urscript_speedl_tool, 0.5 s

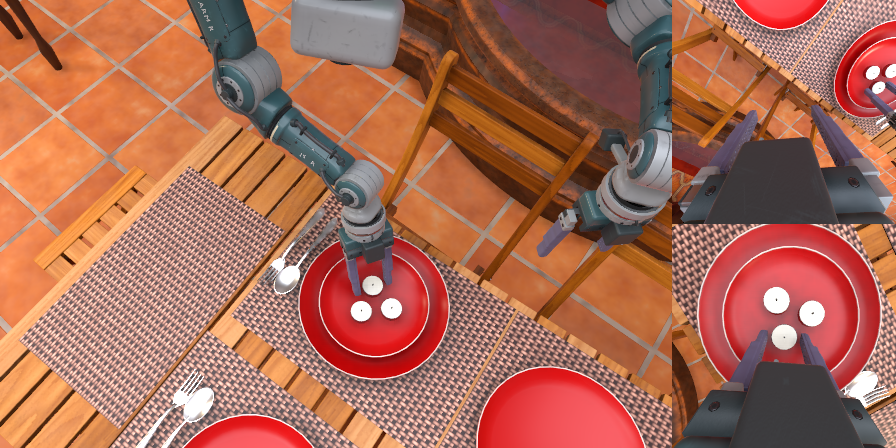R 63 883 299, 13 93 -35, -94 0 -35, 48. L 345 695 291, 0 100 0, -100 0 -10, 80. Camera 1636, 0 91 42, 100 0 0

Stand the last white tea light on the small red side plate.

speedl(in_tool([-0.003, 0.022, -0.166, 0.00, 0.00, 0.00]), a=5) # right
rq_move(0) # right
speedl(in_tool([0.000, 0.000, 0.000, 0.00, 0.00, 0.00]), a=5) # left
rq_move(0) # left
